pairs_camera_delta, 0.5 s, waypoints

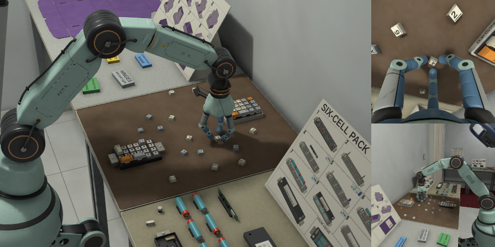R 99 31 1900, 0 80 60, 96 -17 24, 27, tips 0 -22 146, 19 11 147, -19 11 147. Base. Camera 1199, 1 -80 -61

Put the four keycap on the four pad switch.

position x=+0 y=+7 z=+5 rotation rx=+0.0 ry=+0.0 rz=-0.1 grip=-11 thumb thumb_x=+0 thumb_y=+6 thumb_z=+0 index index_x=-6 index_y=-3 index_z=+0 middle middle_x=+5 middle_y=-3 middle_z=+0 | base forward=+0 left=+0 turn_left=+0.0
